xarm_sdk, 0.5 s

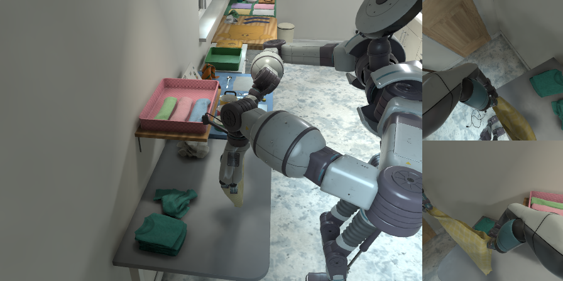R 538 105 1121, -8 52 -85, 98 19 3, 0, tips 22 45 155, 30 63 155, 6 64 155. L 539 410 1149, 2 -50 -87, 2 -87 50, 0, tips 21 -51 154, 30 -67 155, 6 -62 154. Base. Camera 456 1285 1892, 13 -82 -56, -99 -15 -1
right.set_servo_cartesian([537.7, 105.5, 1121.1, 178.1, -31.9, 101.7])
right.set_gripper_position(0)
right.move_thumb(21.5, 45.2, 154.5)
right.move_index(29.8, 63.2, 155.1)
right.move_middle(5.8, 63.8, 155.2)
left.set_servo_cartesian([538.6, 409.9, 1149.4, 150.2, -0.5, 1.7])
left.set_gripper_position(0)
left.move_thumb(21.4, -50.5, 153.6)
left.move_index(30.1, -67.0, 155.4)
left.move_middle(6.1, -62.2, 154.2)
base.move(0.0, 0.0, 0.0)

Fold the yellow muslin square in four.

right.set_servo_cartesian([536.4, 103.8, 1135.9, 179.6, -28.1, 100.8])
right.move_thumb(22.5, 66.0, 147.7)
right.move_index(29.0, 50.7, 150.5)
right.move_middle(6.3, 57.0, 151.8)
left.set_servo_cartesian([531.6, 416.2, 1134.2, 150.2, -0.3, 0.6])
left.move_thumb(23.3, -67.2, 147.9)
left.move_index(29.4, -55.8, 151.5)
left.move_middle(5.7, -57.7, 152.1)
base.move(0.1, 0.0, 0.0)
